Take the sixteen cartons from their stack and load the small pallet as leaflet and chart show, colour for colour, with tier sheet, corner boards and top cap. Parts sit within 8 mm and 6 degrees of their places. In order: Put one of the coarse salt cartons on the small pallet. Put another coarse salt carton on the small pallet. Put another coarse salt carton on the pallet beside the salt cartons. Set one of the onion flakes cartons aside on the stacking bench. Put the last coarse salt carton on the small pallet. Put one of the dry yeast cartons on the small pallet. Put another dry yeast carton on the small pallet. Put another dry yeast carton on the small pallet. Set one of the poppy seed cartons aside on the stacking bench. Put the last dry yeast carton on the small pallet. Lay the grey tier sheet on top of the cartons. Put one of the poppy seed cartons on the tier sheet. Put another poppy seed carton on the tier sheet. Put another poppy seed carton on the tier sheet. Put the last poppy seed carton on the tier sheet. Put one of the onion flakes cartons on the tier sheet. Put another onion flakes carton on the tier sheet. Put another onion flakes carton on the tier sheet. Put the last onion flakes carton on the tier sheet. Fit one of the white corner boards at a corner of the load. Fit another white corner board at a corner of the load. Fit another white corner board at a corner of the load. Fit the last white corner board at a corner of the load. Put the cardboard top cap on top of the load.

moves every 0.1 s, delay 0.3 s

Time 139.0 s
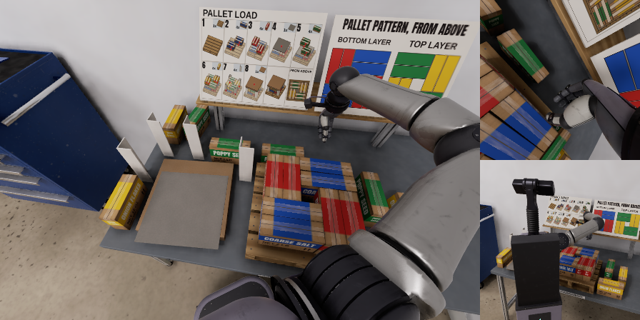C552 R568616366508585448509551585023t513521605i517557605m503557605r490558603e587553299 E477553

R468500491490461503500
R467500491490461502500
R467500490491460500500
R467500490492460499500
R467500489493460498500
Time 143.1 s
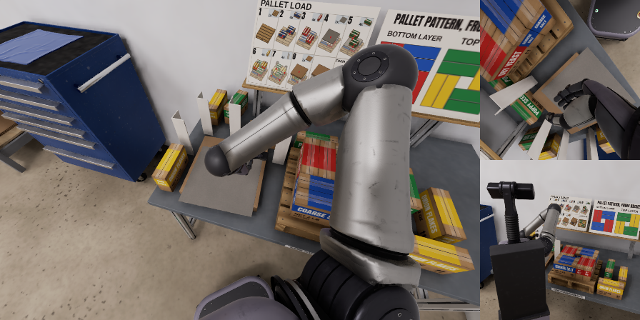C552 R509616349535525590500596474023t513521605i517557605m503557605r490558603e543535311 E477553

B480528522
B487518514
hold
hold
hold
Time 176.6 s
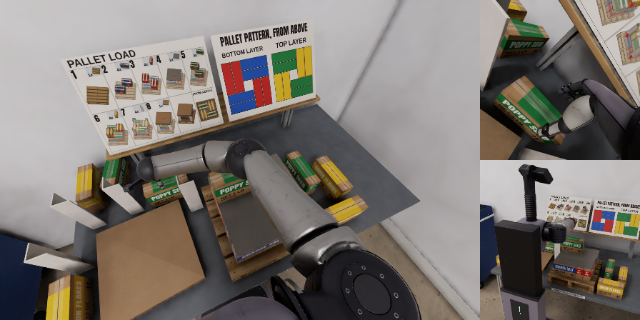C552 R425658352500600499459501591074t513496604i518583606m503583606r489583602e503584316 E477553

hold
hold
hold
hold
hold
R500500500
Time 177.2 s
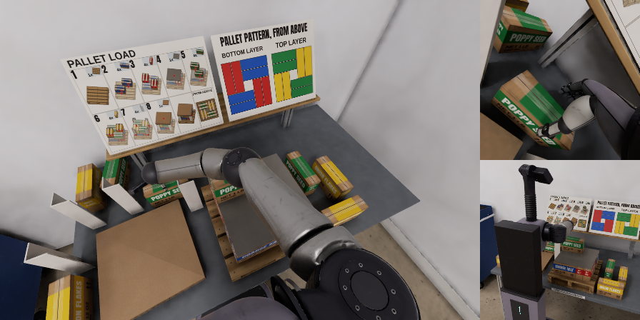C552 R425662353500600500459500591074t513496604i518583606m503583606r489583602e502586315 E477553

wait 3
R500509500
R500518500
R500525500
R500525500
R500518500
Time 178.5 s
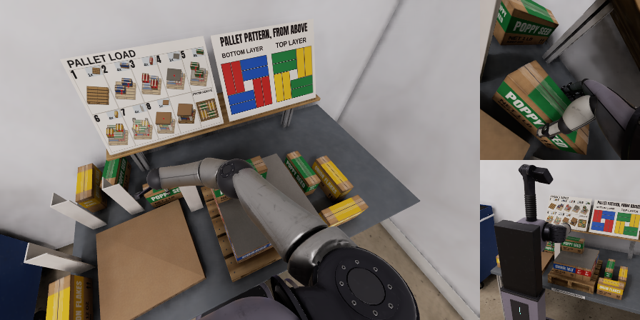C552 R425671353500600500459500591074t513496604i518583606m503583606r489583602e499592311 E477553

Rt500509500i500493499m500492499r500492500
R500500500t500513500i500490499m500489499r500488500
R500501500501501501500t500512500i500491499m500488500r500488500
Rt500501500i500499500m500497500r500495500
R500500500t500509500i500498501
R500500500500500500500t501525497i500490500m500497499r500497500
Rt503539491i499480498m500491499r500495499
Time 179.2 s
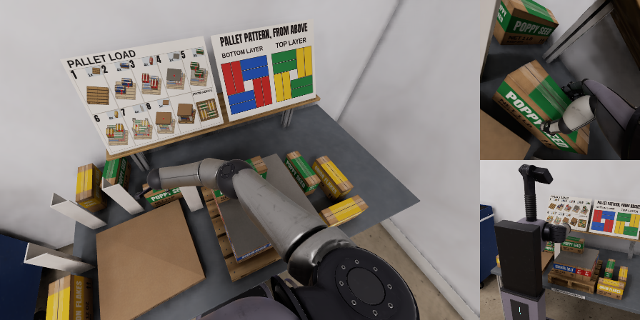C552 R425671353500600500460500591055t513505604i518573605m503572605r489572602e499593311 E477553

Rt503538491i499480498r500494499
R501493499t503540488i500476496m501486498r501493499
R502481499m501486498
R504466498e516480516
R508451495t502538488i499477496r500493500
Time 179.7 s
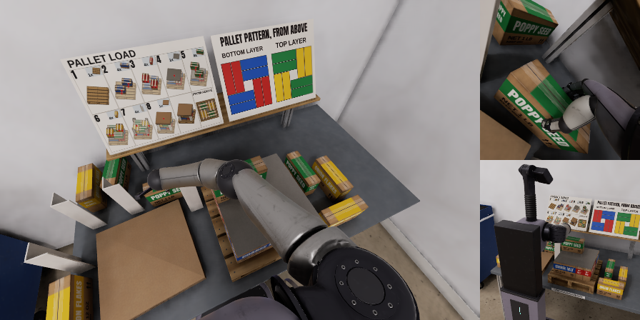C552 R425671353500600500460500591050t513509605i517572606m503572605r489572602e499593311 E477553

R511437495t501535490i499479497m500488498r500494500
R511426497t500530493i499483498m500490499
R512420502499500500500t500526495i500485499m500491499r500495500e527453516
R517419509498500499500t499523496i500487499m500492499r500496500
R527423518497500498500t499521497i500488499m500493499
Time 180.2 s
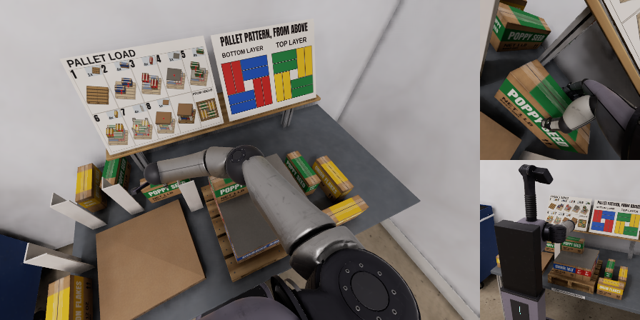C552 R428656352499600500460499592050t514509605i518572606m503572605r489572602e507580318 E477553

R538429526495500498500t499522496e539466510
R548435529494500497500t499527494i500485498m500491498
R556439527494500497500t501536490i499480497m501488498r501494500
R562442518494500498500t501540488i499477496m501487497
R567446508494501498500e559478499
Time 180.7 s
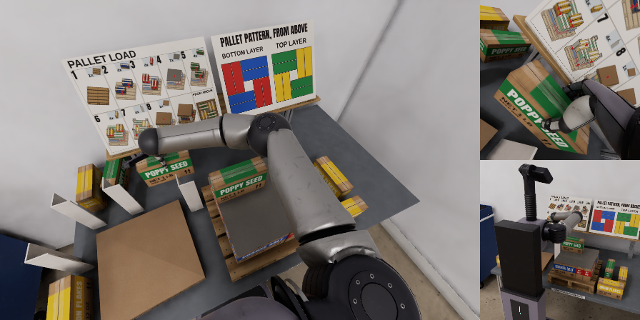C552 R437627359501600497460503592051t513508605i518572606m503572605r489572602e521565323 E477553

R570450497494501498500
R572454488495500497500t501536490i500480497m500489498r500494499
R571457483495500497500t500532492i500482498m500490498r500495499
R569460480495500498500t500528494i500485498m500491499
R560466481496500498500t499524495i500487499m500492499r501496500e552496481
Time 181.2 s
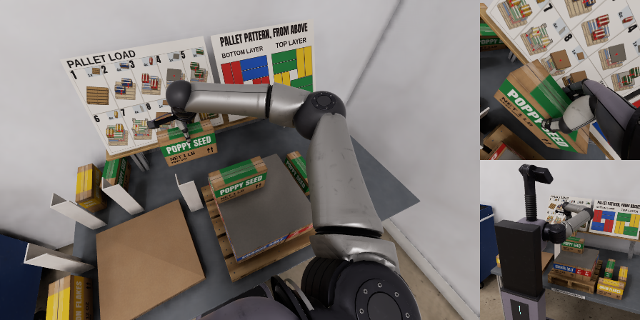C552 R463606364504599489461512591050t513509605i517571605m503571605r490572603e545555322 E477553

R548473484497500498500t499523496m500493499
R532481489t499522496i500488499
R517489494498500499500t500524496i500487499r500496500
Rt500527495i500485499m501491499
R501496498t501532493i500482498m501490499r500495500
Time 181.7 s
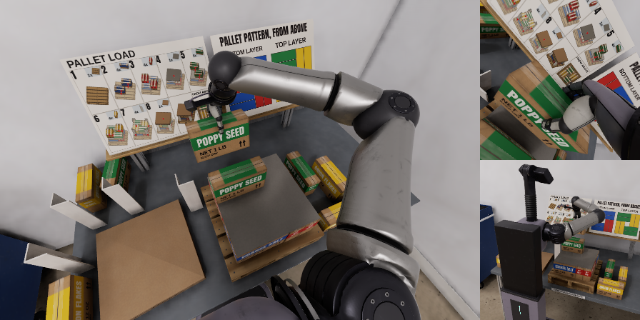C552 R487593358506599484461517591051t512508605i518571605m503572605r490572602e565553316 E477553

Rt502535491i500481497m500489498
Ri499480497m500488498
hold
Rt502534491i499481497m500489498
Rt502533492i500482498
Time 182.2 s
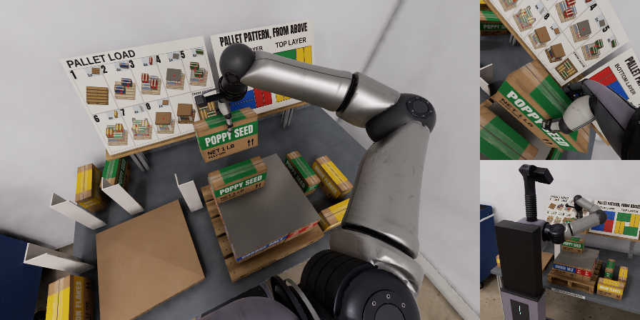C552 R490591357507598482461519590050t512508605i518571605m503572605r490572602e566553315 E477553

R499498498t501531493i500483498m500490498
Rt501529494i500484498
Rt501527494i500485498m501491498
R499497498t501526495
Ri500486499m500492499r500496500
hold
R499499498
R499509498500500499500
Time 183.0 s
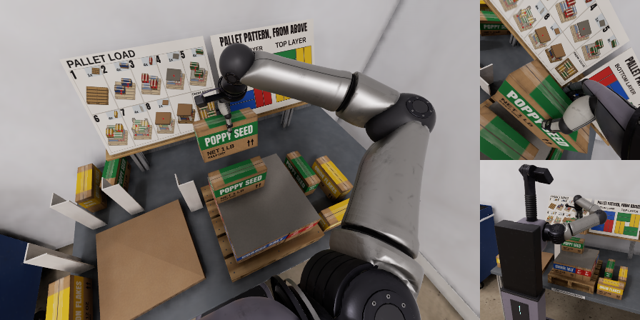C552 R490591356507598482461519590051t512508605i518571605m503572605r489572603e566553315 E477553

R499522498t501529494i499483498m500490498
R499537498499500499500t502531493i499482498
R499547498499500499500t502532493m501489498r501495499
R499553498t502531493e502520504
R500554498t501531493
R501549496
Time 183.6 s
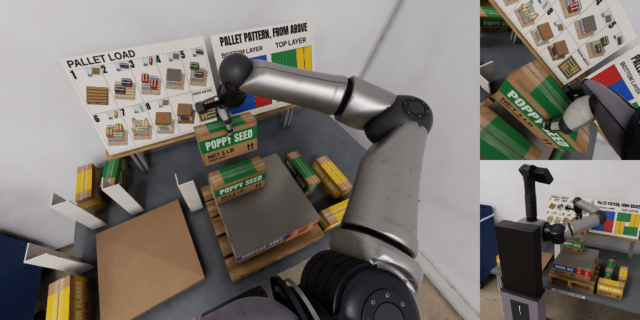C552 R490599356508598482462520590050t512509604i517572605m503572605r489572603e566555316 E477553

R502540493
R502528492t501530493i500483498m500490498r500495500
R502519492
R501510494
hold
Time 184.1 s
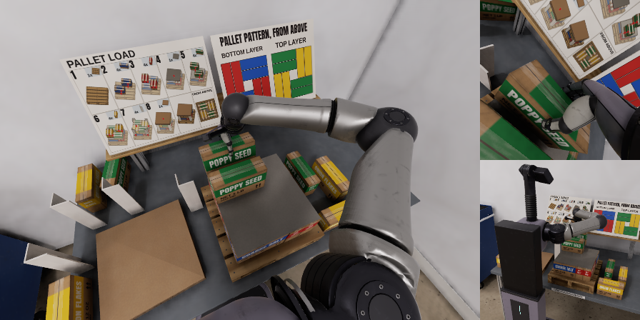C552 R491619355508598481462520590050t513509605i518572606m504572605r490572602e567562316 E477553

hold
Rt500529494
hold
hold
R499499499t500515498i500492499m500495499r500498500
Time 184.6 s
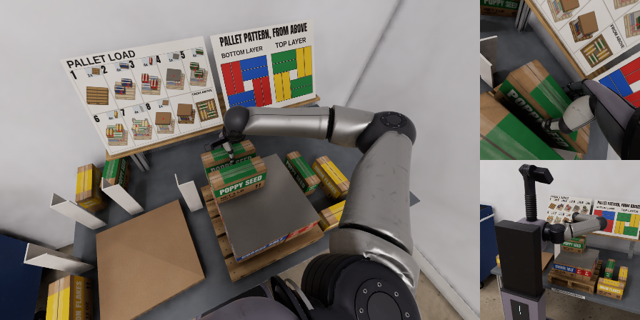C552 R491624354508598482462520590051t513508605i518572605m503572605r490572602e567563317 E477553

R499499500500499500500t500501500i500500501m500500501r500501500
R499496501t500499500i500502500m500502500r500502500
R499492501t500498500i500503500m500503500r500503500
R498481502t500497500i500503500m500504500r500504500
R499471504500501500500t500491499i500507500m500507500r500507500
R507467506501505500500t500487499i500509500m500509500r500510500
R517470508503511501500t500489499i500506500m500505500r500506500e515495491
R534479511505519503500t500497500i500502500e526503485
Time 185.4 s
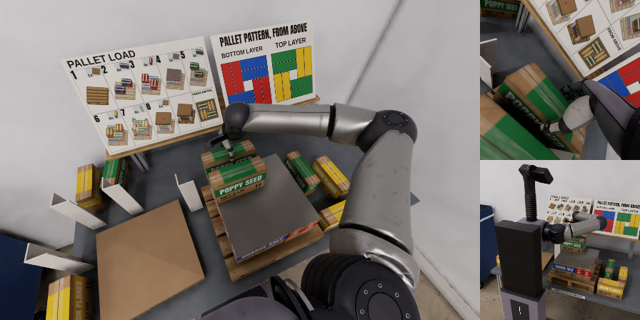C552 R491619355508598482461520590063t513502604i518577606m503577605r489577602e567562317 E477553

R549488514507527504500t500502501
R561495516509533505500
R567498517510537506500t500502501
R570499518510539506500
R570499518510539507500t500501500
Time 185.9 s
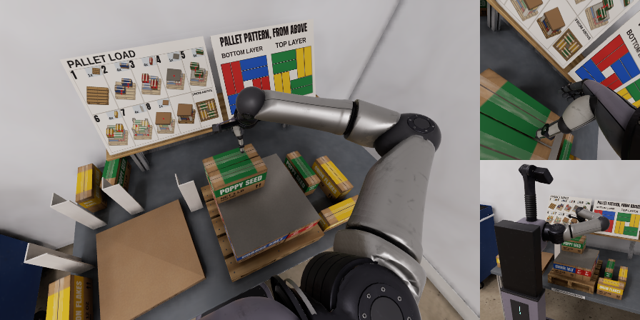C552 R504611360500599487486512598076t513494604i518583606m503582605r489583602e577562311 E477553

R569500517510538506500
R564500516510536505500
R554500513508530504500
R540500510506523503500
R524500506504514502500
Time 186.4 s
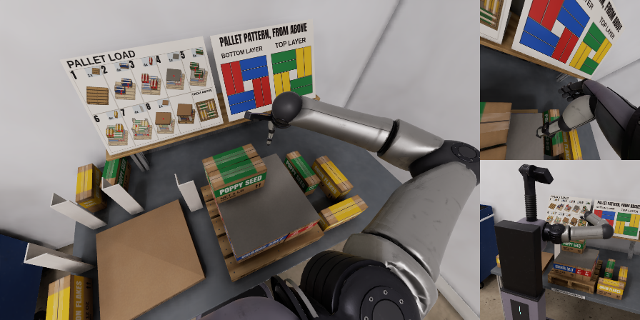C552 R532611369488599505537500593074t513496605i518583606m503582605r489583602e589567299 E477553

hold
R504499501501503500500
hold
hold
hold
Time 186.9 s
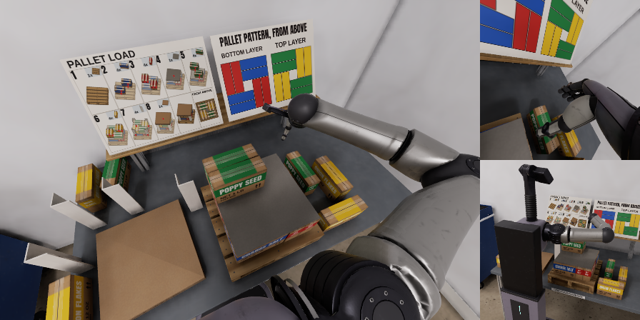C552 R542611372487598513556497583074t513496605i518583606m503582605r489583602e592568296 E477553

hold
hold
R499500500
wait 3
B499501500
B493505500
B481513500
B468521500
R498495494 B458528500
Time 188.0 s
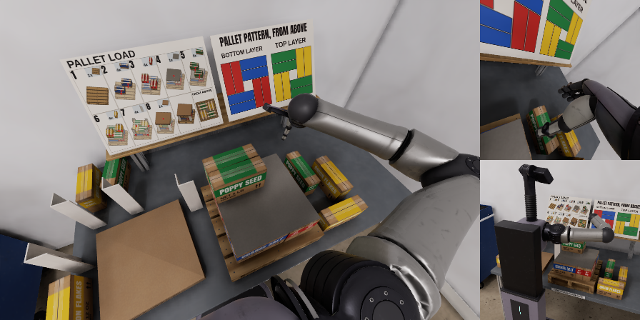C552 R542611372487598513556497583074t513496605i518583606m503582605r489583602e592568295 E477553

B454531500
B456530500
B463525500
B473518500
B486509500
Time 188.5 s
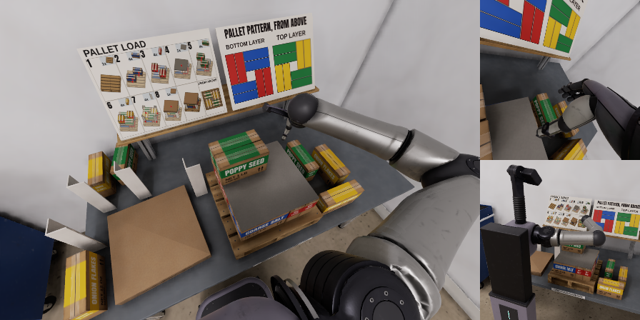C552 R542611372487598513556496583074t513496605i518583606m503582605r489583602e591568294 E477553

B497504500
B501507500
B501514500
B500521500
B500528500
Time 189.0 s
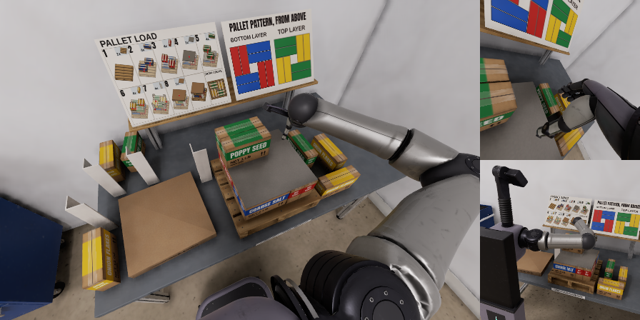C552 R542611372487598513556497583074t513496605i518583606m503582605r489583602e591568296 E477553

B500534500
B500540500
B500545501
B500551501
B500555500
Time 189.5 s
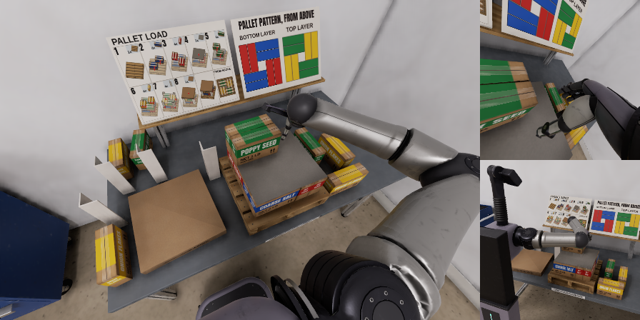C552 R542611372487598513556497583074t513496605i518583606m503582605r489583602e589568295 E477553

B500560500
R499499499 B500563501
B500567501
B500569501
B500571501
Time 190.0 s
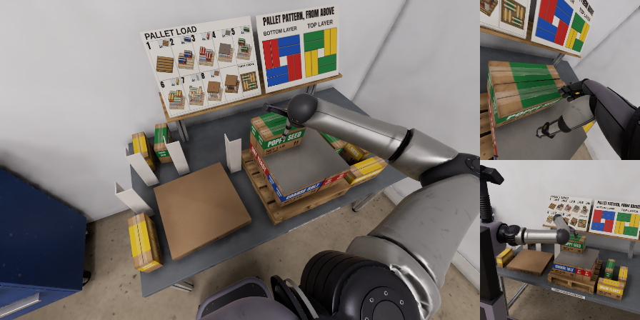C552 R542611372487598513556497583074t513496605i518583606m503582605r489583602e588568295 E477553

B500572501
B500574500
B500574500
B500573501
B500571501
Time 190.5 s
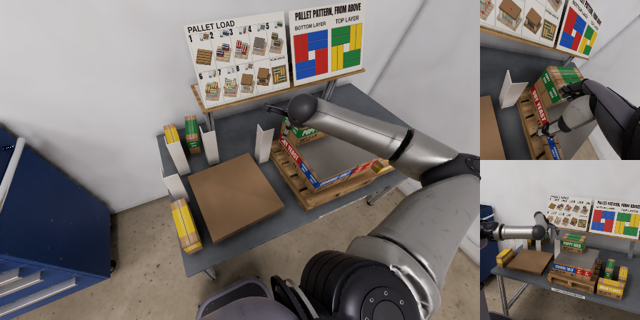C552 R542611372487598513556497583074t513496605i518583606m503582605r489583602e588568294 E477553

B500569501
B500567501
B500564500
B500561500
B500557501
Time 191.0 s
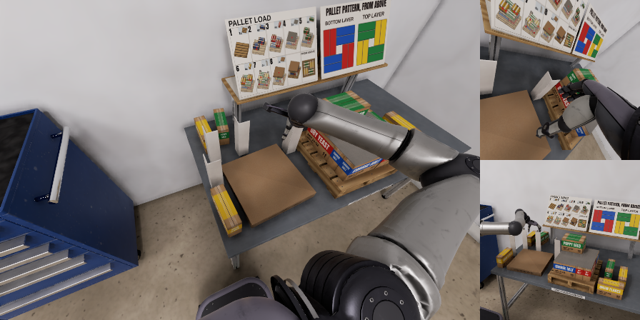C552 R542611372487598513556497583074t513496605i518583606m503582605r489583602e589568295 E477553

B500552501
B500546500
B500541500
B500535500
B500529500
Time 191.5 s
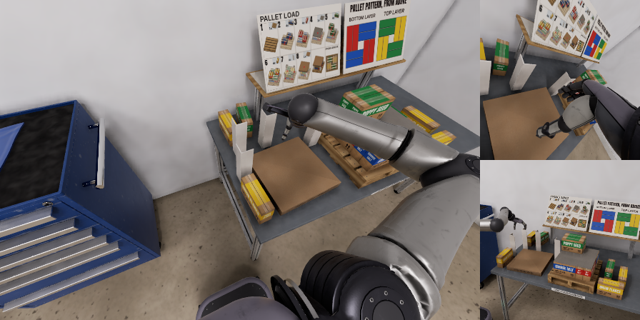C552 R543611372487598513556496583074t513496605i518583606m503582605r489583602e590568295 E477553

B500522501
B500516501
B500509500
B502503501
B509498505
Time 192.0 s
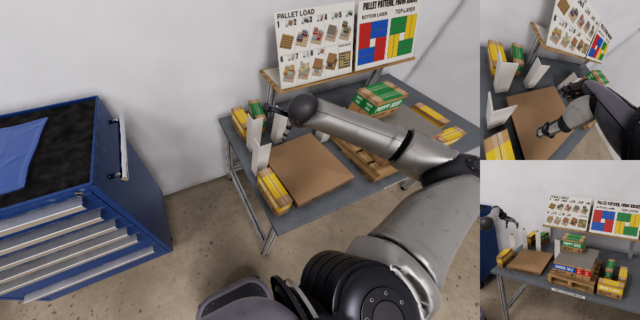C552 R543611372487598513556496583074t513496605i518583606m503582605r489583602e592568296 E477553

B521496512
B534494520
B545493527
B553492531
B559491535
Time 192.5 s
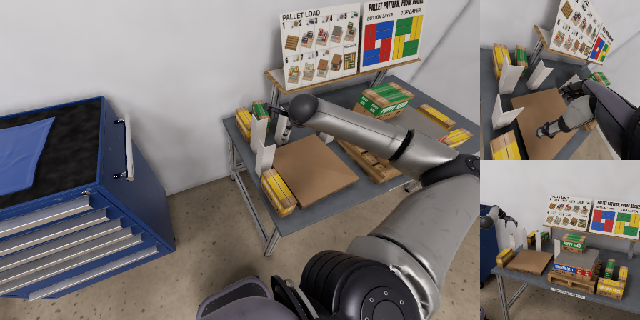C551 R542611373487598513556496583074t513496605i518583606m503582605r489583602e590568301 E477553

B563491537
B564491538
B561491537
B556491534
B550492529
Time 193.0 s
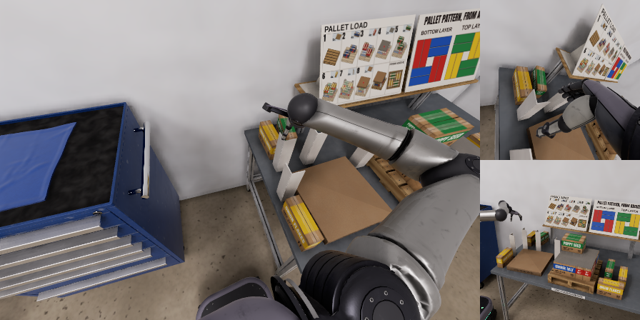C552 R542611372487598513556497583074t513496605i518583606m503582605r489583602e590568301 E477553

B541494524
B529496518
B517497511
hold
hold
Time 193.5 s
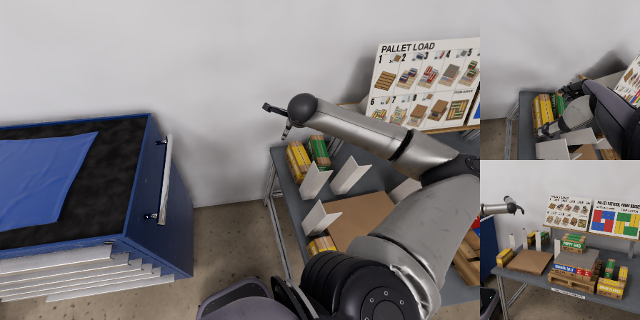C552 R542612371487598513556497583074t513496605i518583606m503582605r489583602e591568296 E477553

hold
hold
hold
hold
hold
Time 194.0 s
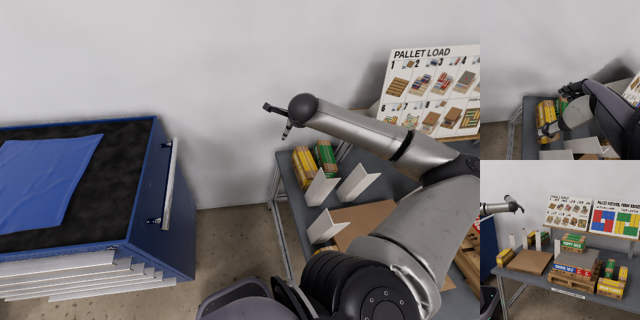C552 R542611372487598513556496583074t513496605i518583606m503582605r489583602e592568297 E477553

hold
R509499502502506501500
R521499505503512502500
R538500510505521503500
R550500512507528505500
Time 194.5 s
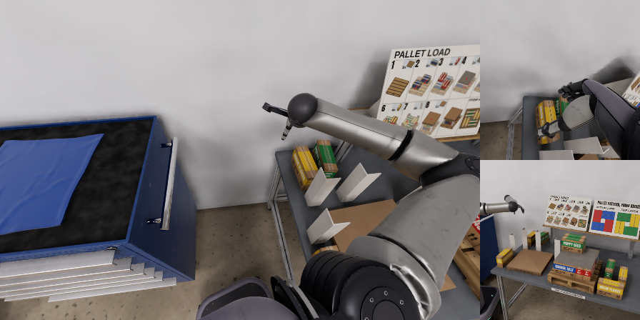C552 R542611372487598513556497583074t513496605i518583606m503582605r489583602e592568296 E477553

R559500515509533505500
R563499516510536506500
R565501517510537506500
R565504517510537506500
R565516517510537505500
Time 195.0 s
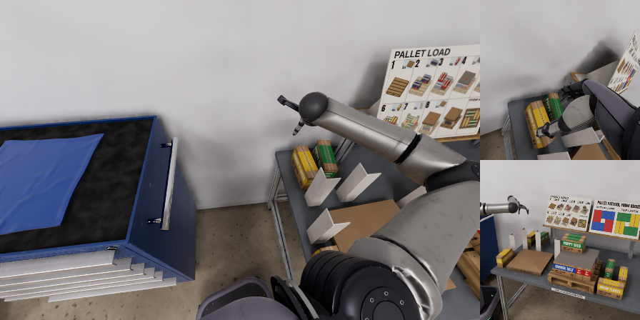C552 R560611377488596525580495559074t513496605i518583606m503582605r489583602e594570293 E477553

R562529516509535505500
R552546514508530504500
R540559511506523503500
R526569507505515502500
R515573503503509501500
